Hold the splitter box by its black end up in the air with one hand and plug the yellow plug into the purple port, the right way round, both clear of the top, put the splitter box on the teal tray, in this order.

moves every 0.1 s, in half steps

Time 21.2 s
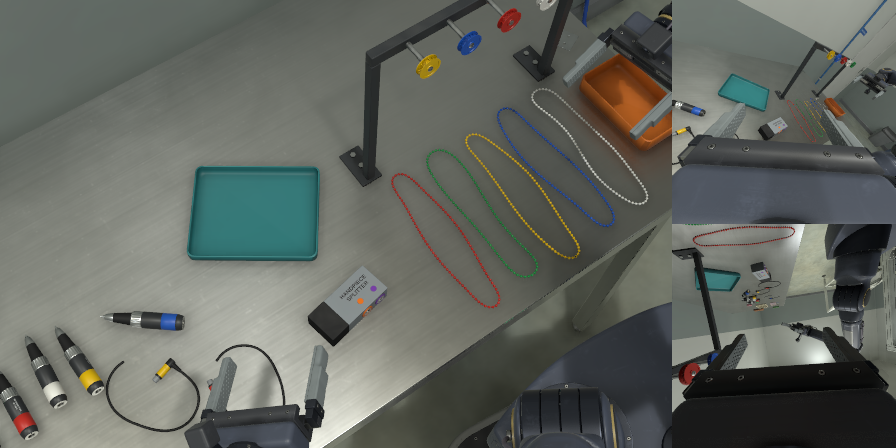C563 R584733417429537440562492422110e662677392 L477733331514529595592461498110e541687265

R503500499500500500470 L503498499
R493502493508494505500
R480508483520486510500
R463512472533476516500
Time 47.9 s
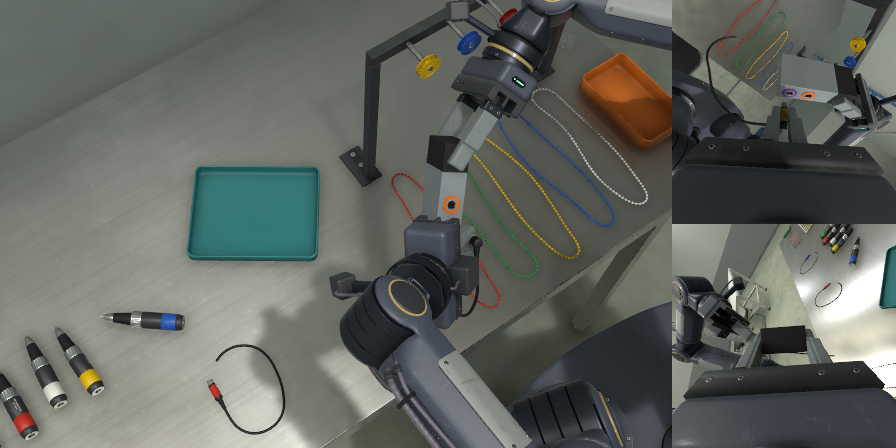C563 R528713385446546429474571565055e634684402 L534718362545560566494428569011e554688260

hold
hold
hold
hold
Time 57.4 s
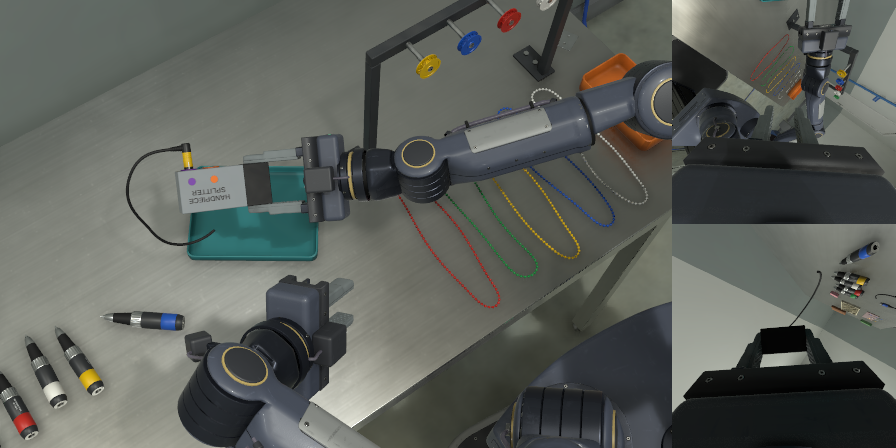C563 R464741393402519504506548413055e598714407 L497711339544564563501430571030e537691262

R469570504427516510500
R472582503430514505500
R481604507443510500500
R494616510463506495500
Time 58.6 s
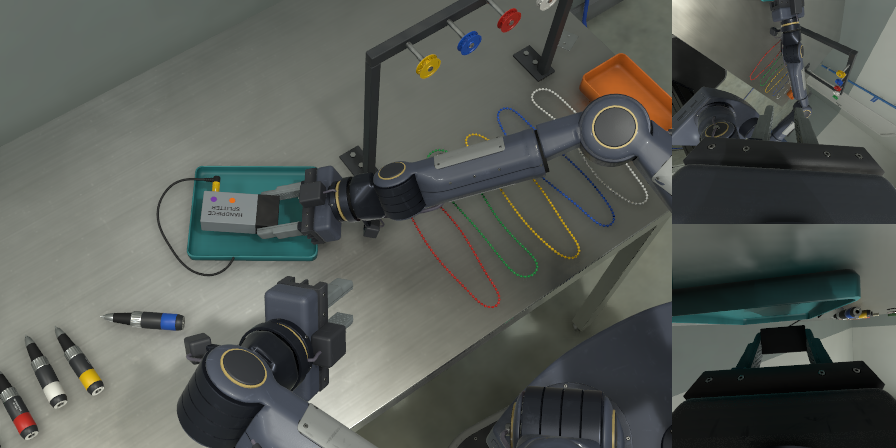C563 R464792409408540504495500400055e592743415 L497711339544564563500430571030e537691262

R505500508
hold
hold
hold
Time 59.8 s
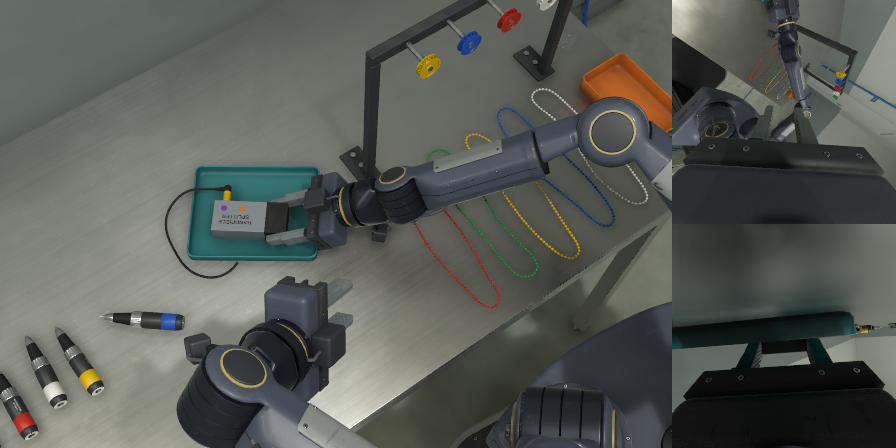C563 R467799409412547505494500400055e591740412 L497711339544564563500430571030e537691262

R504502500
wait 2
R503500499
R503498499
L503498499
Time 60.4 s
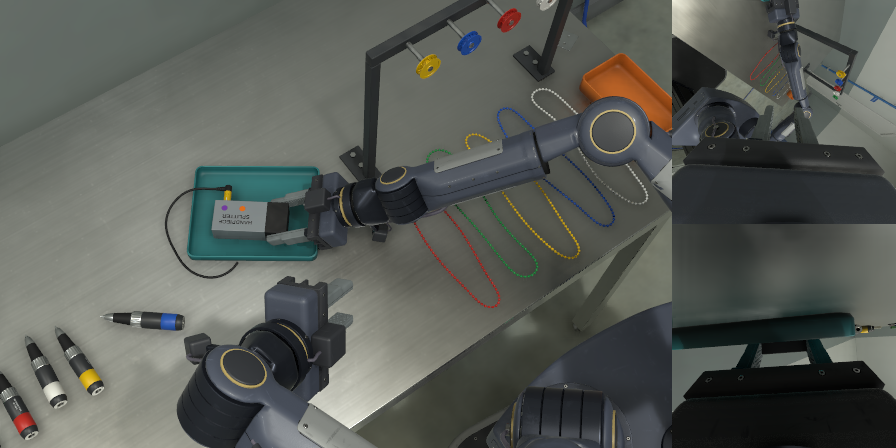C563 R468799409412547505494500400055e591740413 L497711339544564563500430571030e537691262

hold
hold
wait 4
R503496499500500500521
R503498499
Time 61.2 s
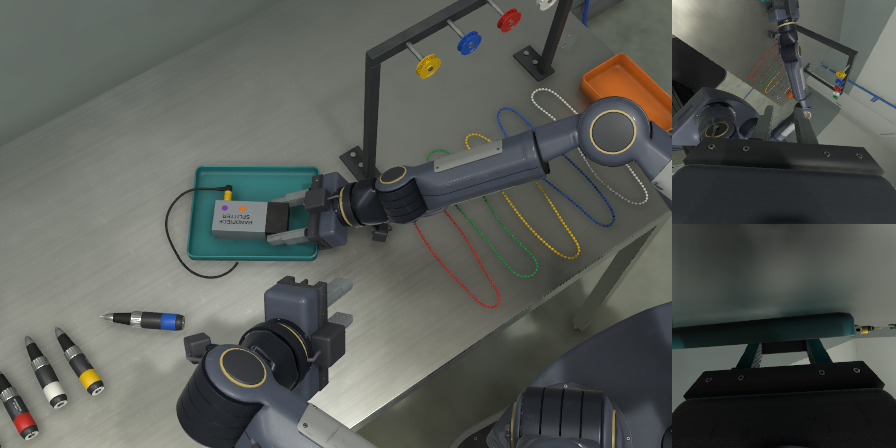C563 R468799409412548505494500400055e591740412 L497711339544564563500430571030e537691262

hold
hold
hold
hold
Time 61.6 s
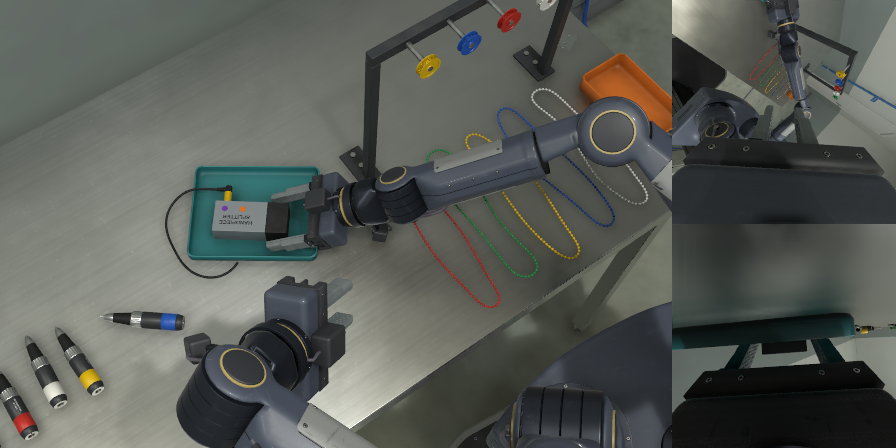C563 R468799409412547505494500400076e591740412 L497711339544564563500430571030e537691262

hold
hold
R514476497
R528452497
R540426497
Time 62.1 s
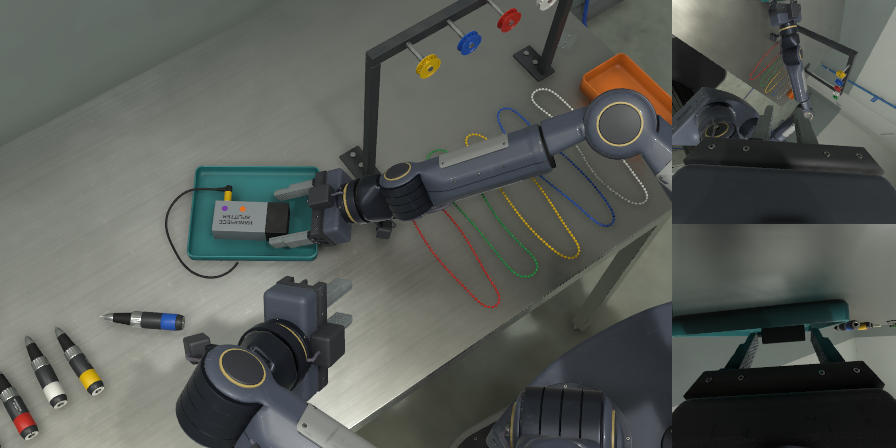C563 R470795409412547505494500400076e594736415 L497711339544564563500430571030e537691262

R547414497
R544420495
R537436495
R525458497
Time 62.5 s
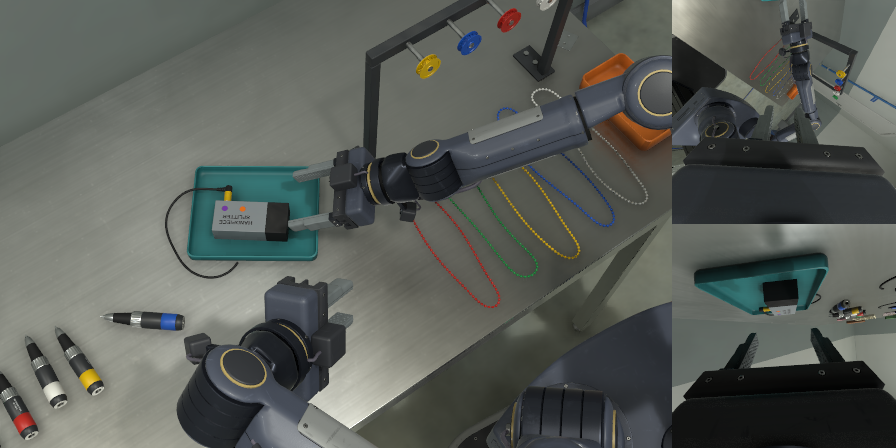C563 R478779408412547505494500400076e602722417 L497711339544564563500430571030e537691262

R517472499
hold
R503494499
hold
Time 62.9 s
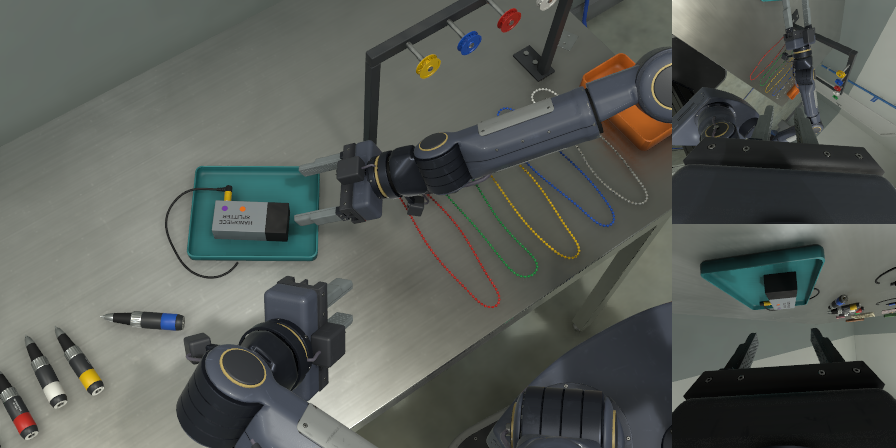C563 R480775408412547505494500400076e604718416 L497711339544564563500430571030e537691262

hold
R504498498
hold
hold
hold
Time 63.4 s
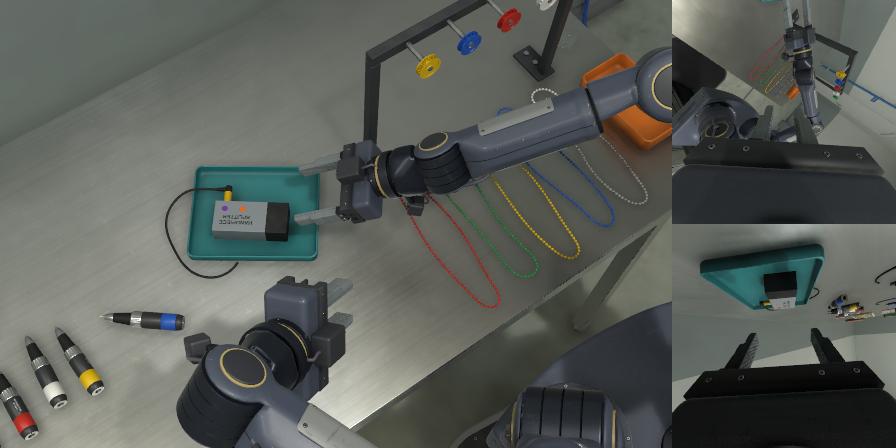C563 R480775408412547505494500400076e604718416 L497711339544564563500430571030e537691262

hold
hold
hold
hold
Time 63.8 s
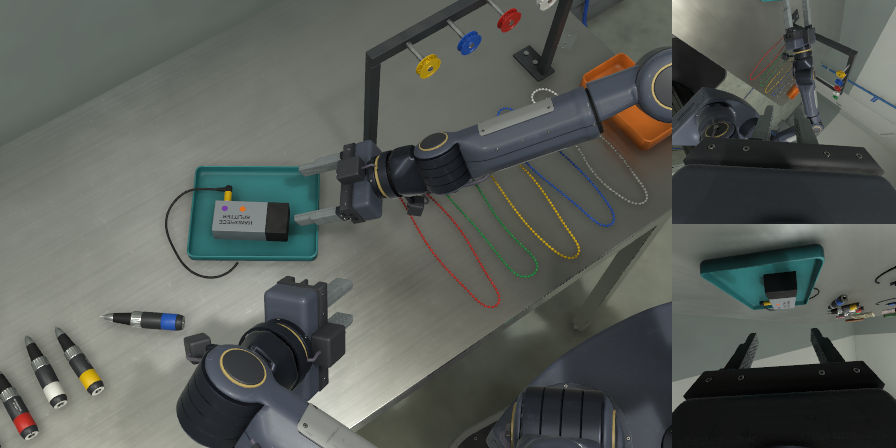C563 R480775408412547505494500400076e604718416 L497711339544564563500430571030e537691262

hold
hold
hold
hold
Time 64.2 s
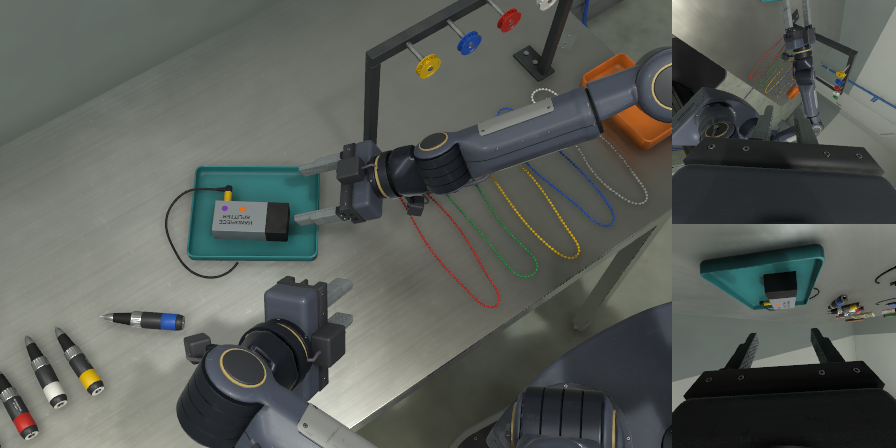C563 R480775408412547505494500400076e604718416 L497711339544564563500430571030e537691262

done
